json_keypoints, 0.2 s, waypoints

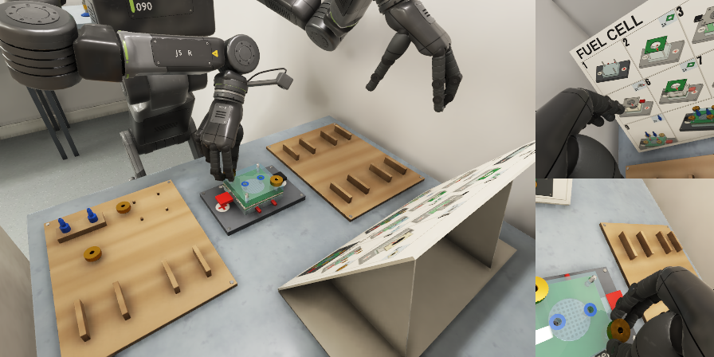R 448 -34 60, 0 1 -100, 63 -78 -1, 17, tips 16 29 124, 25 61 126, 6 61 125, -10 42 56, -22 42 51. L 619 225 235, 0 -1 -100, -94 -33 0, 96, tips 15 12 123, 21 -106 124, 4 -106 125, -13 -107 122, -28 -105 102. Base. Camera 889 -249 446, -63 45 -64, 56 83 3
{"right": {"points": [447.8, -35.2, 180.2, 436.6, -19.6, 60.4, 459.9, -48.4, 60.1], "thumb": [15.5, 29.1, 124.3], "index": [24.9, 60.8, 125.7], "middle": [6.5, 61.4, 125.5], "ring": [-10.0, 42.4, 56.1], "little": [-21.8, 41.7, 51.0]}, "left": {"points": [618.8, 225.2, 354.7, 563.9, 205.2, 234.9, 673.3, 244.0, 234.5], "thumb": [15.1, 12.0, 123.1], "index": [21.4, -106.0, 124.1], "middle": [3.9, -106.1, 124.9], "ring": [-13.1, -107.1, 121.6], "little": [-28.0, -104.5, 102.1]}, "base": [0.0, 0.0, 0.000]}

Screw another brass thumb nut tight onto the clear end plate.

{"right": {"points": [447.4, -34.7, 181.2, 437.7, -26.6, 61.3, 457.0, -40.4, 61.2], "thumb": [15.5, 28.1, 124.3], "index": [24.9, 61.8, 125.7], "middle": [6.5, 62.4, 125.5], "ring": [-10.0, 41.4, 56.1], "little": [-21.3, 41.2, 51.6]}, "left": {"points": [618.6, 225.4, 354.7, 563.8, 205.4, 234.9, 673.1, 244.2, 234.5], "thumb": [15.2, 11.7, 123.2], "index": [21.3, -106.0, 124.3], "ring": [-13.0, -106.2, 121.5], "little": [-28.2, -104.9, 102.1]}, "base": [0.1, 0.1, 0.000]}
